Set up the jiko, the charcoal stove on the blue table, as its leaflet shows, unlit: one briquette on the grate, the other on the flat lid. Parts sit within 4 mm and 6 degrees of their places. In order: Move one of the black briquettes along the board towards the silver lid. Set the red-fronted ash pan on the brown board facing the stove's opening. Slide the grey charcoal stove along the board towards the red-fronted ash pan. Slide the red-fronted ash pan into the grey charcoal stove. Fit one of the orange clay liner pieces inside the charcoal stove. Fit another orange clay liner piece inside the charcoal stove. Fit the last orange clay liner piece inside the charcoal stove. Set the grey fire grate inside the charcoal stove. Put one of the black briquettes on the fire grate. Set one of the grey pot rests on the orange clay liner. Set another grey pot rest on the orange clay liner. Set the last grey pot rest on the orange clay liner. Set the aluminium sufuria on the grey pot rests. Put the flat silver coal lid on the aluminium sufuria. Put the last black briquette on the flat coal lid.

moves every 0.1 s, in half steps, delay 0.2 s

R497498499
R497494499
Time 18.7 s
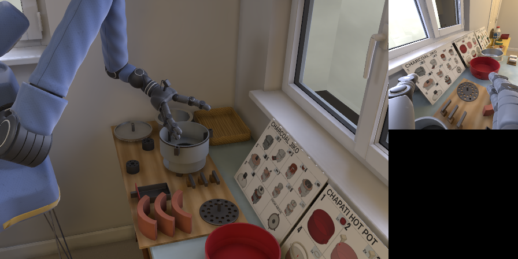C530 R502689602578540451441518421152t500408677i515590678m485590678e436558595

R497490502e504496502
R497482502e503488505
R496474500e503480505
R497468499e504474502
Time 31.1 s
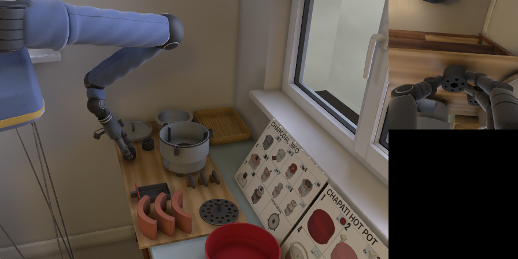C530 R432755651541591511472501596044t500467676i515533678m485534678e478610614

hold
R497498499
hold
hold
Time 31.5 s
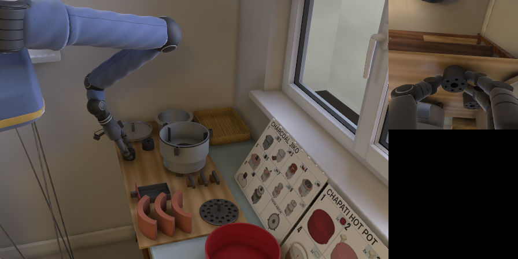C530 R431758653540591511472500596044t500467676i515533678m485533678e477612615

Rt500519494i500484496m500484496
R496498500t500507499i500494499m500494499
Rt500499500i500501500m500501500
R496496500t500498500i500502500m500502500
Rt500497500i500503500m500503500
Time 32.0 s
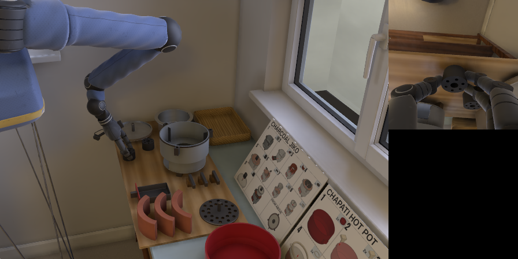C530 R431758653540591511472500596045t500466676i515534678m485534678e477612615

R494490499t500497500i500504500m500504500
R488474496t500488500i500512500m500512500
R480456491t500481500i500519500m500519500
R486444471506498506500t500475500i500524500m500524500e532460480
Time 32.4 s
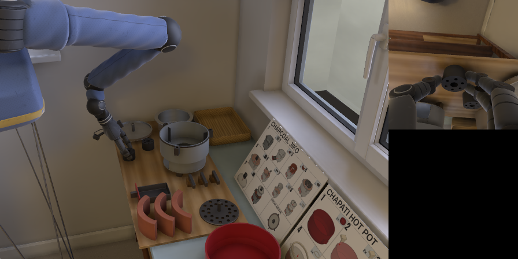C530 R431757653540591511472500596052t500463676i515537678m485537678e477612615

R497442446510496512500t500480500i500519500m500519500e563448446
R512458429512496516500e580448421
R519480425513496518500e588460400
R522490422513496518500i500502500e594476375
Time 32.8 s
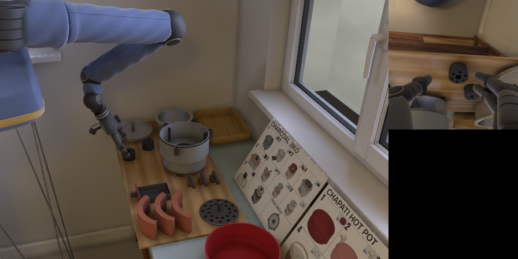C530 R428747647536592516471495596100t500438677i515561678m485561679e483604611

R522490422513496518500e589484357
R523492417510496515500
R522490415508496514500
R526490401e563488347
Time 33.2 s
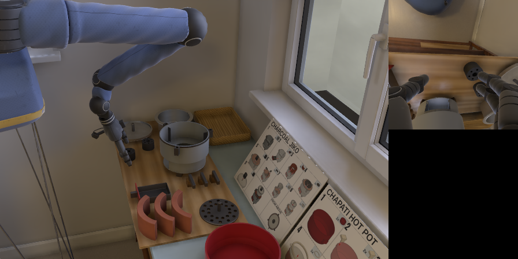C530 R433744631525594525470483594109t500433677i515565678m485565678e500598589

R530490387500500500500e547486371
R529492380492502491500e530518387
R527494381485504483500e512544422
R525506390482506476500
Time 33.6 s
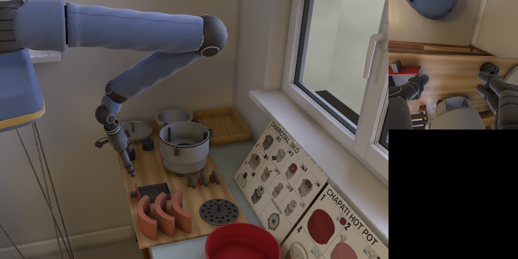C530 R439742610520594529469478593109t500433677i515565678m485565678e513596561

R526518401482506471500
R521530435484506475500
R514536473487504480500
R507530496492504486500
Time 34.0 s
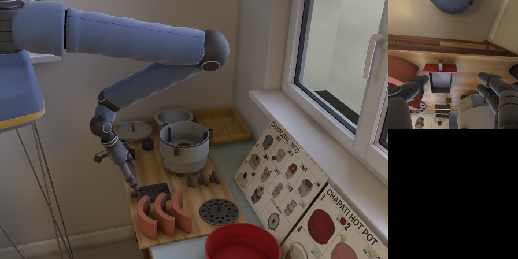C530 R445743586533592519470492595110t500433677i515565678m485565678e512606558

R501514502
Re493502519
hold
hold
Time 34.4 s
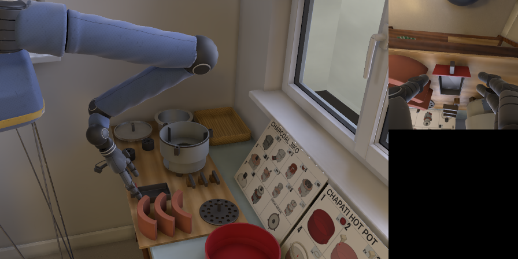C530 R448749583541590513472499596110t500433677i515565678m485565678e506614570

R497500502
R502512503
R508524505
R513532506e521520428
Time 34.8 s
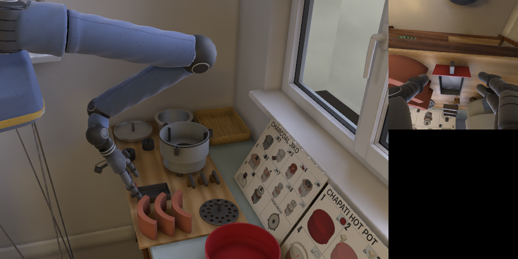C530 R448749583542590512472500596110t500433677i515565678m485565678e505614572

R515534505503500501500e524526402
R514530503e520526405
R508522505e514518428
R502512503500500500500e510508456
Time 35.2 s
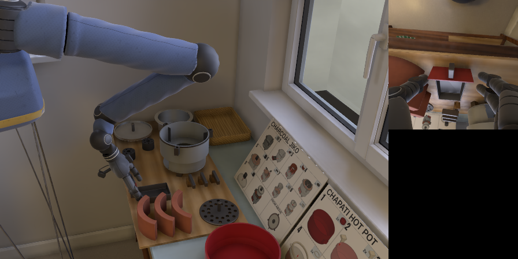C530 R451757584542590512472500596110t500433677i515565678m485565678e508620557

hold
hold
Ri500501500
Rt500506500i500496500m500497500
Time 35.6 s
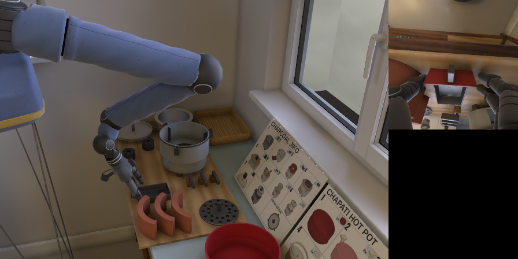C530 R452759584542590513472499596110t500433677i515565678m485565678e509622552

Ri500495500m500496500
Rm500496500
Rt500497500i500494500m500496500
Rm500496500
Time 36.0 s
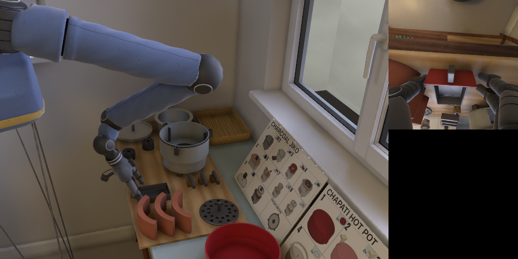C530 R452759584542590513472499596105t500437677i515564678m485563678e509622552

Ri500494501m500496500
Rt500499500i500494501m500495500
Rm500495500
Rm500495500
Rm500495500
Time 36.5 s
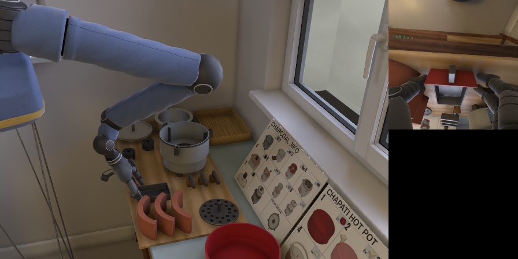C530 R452759585542590513472499596102t500434677i515562678m485557678e509622552

Rm500495500
Rm500495500
Ri500499500m500495500
Rm500495500
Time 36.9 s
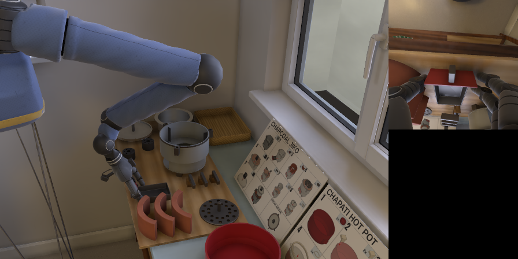C530 R452759585542590513472499596099t500434677i515561678m485550678e509621552

Rm500495500
Rm500495500
Rm500495500
Rt500503500m500499500
